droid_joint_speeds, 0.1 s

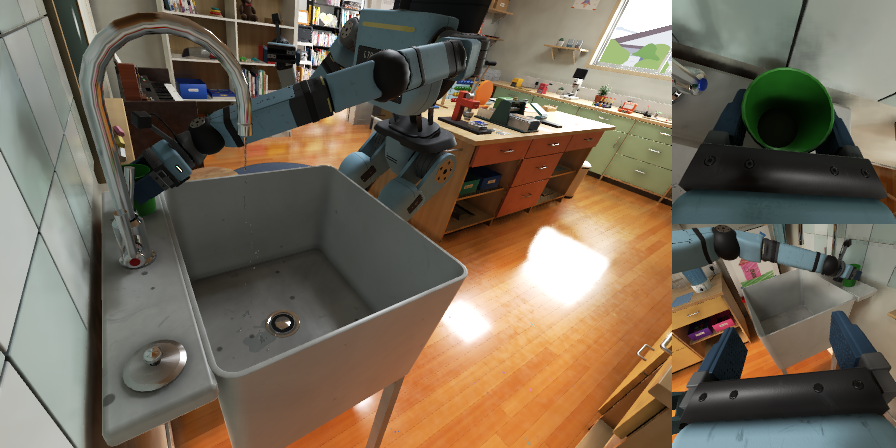R joints 21 28 -20 134 -107 52 -16, 465 -101 571, 36 93 -7, 93 -36 0, 94. L joints 84 20 -115 45 35 -28 -96, 948 307 369, 87 12 -48, 13 -99 0, 69. Torso joints 285. Camera 928 971 682, -50 -68 -54, -85 52 12

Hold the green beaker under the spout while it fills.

[0.00, 0.00, 0.00, 0.00, 0.00, 0.00, 0.00, 0.00, 0.15, 0.25, 0.05, 0.51, -0.17, -0.43, 0.23, 0.31, -0.001]
